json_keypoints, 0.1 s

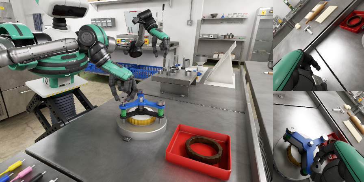R 540 -83 138, 0 0 -100, 79 62 0, 23, tips 15 28 125, 24 66 126, 7 66 125, -10 41 61, -21 40 54. L 489 283 237, 7 -1 -100, -100 6 -7, 20, tips 15 -23 124, 15 -71 126, 6 -44 74, -10 -41 66, -22 -39 59. Base. Camera 905 -506 369, -55 76 -35, 81 58 0
{"right": {"points": [539.8, -83.3, 258.0, 522.5, -96.5, 138.1, 556.5, -69.8, 138.0], "thumb": [15.4, 27.7, 124.7], "index": [23.8, 65.7, 125.9], "middle": [6.6, 66.1, 125.3], "ring": [-10.0, 41.3, 60.5], "little": [-21.3, 39.9, 54.4]}, "left": {"points": [480.9, 283.5, 357.0, 469.2, 284.0, 235.9, 509.0, 281.5, 238.7], "thumb": [14.8, -22.7, 124.1], "index": [15.4, -71.4, 125.7], "middle": [6.3, -43.8, 74.1], "ring": [-10.0, -40.5, 65.6], "little": [-21.7, -39.4, 59.2]}, "base": [0.0, 0.0, 0.000]}

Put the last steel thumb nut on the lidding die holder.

{"right": {"points": [540.1, -83.3, 256.6, 528.4, -91.6, 136.7, 551.1, -74.7, 136.6], "thumb": [15.1, 32.9, 123.6], "index": [22.9, 63.0, 124.6], "middle": [6.5, 63.4, 124.5], "ring": [-10.1, 41.5, 60.4], "little": [-20.9, 39.9, 54.2]}, "left": {"points": [480.8, 283.5, 357.1, 469.3, 284.0, 236.0, 508.7, 281.6, 238.7], "thumb": [15.0, -23.5, 124.3], "index": [14.5, -71.8, 125.6], "middle": [6.3, -44.0, 74.3], "ring": [-10.1, -40.5, 65.7], "little": [-21.4, -39.3, 58.6]}, "base": [0.1, 0.1, 0.000]}
